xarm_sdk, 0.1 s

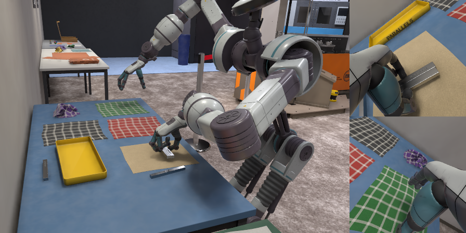R 464 -690 990, 0 0 -100, 100 0 0, 119, tips 21 -14 152, 30 130 154, 6 130 155. L 493 -14 863, 0 -1 -100, -100 2 0, 13, tips 25 -37 133, 26 -83 134, 9 -56 79. Base. Camera 916 1081 1433, -37 -87 -33, -93 37 4
right.set_servo_cartesian([464.3, -690.3, 989.5, -180.0, -0.1, 89.9])
right.set_gripper_position(850)
right.move_thumb(21.3, -13.6, 151.9)
right.move_index(29.9, 129.6, 153.6)
right.move_middle(5.7, 130.3, 154.5)
left.set_servo_cartesian([493.1, -14.1, 863.4, -179.9, -0.7, -91.2])
left.set_gripper_position(91)
left.move_thumb(24.7, -36.7, 133.2)
left.move_index(25.6, -83.5, 134.4)
left.move_middle(8.6, -56.2, 78.8)
base.move(0.0, 0.0, 0.0)

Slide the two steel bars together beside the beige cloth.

right.set_servo_cartesian([464.1, -690.5, 989.5, -180.0, -0.1, 89.9])
right.move_thumb(21.2, -13.5, 151.9)
right.move_index(30.0, 129.5, 153.6)
left.set_servo_cartesian([493.4, -14.5, 861.9, -179.8, -0.7, -91.2])
left.set_gripper_position(0)
left.move_thumb(25.6, -49.3, 127.3)
left.move_index(27.6, -69.7, 128.3)
left.move_middle(8.6, -56.3, 78.8)
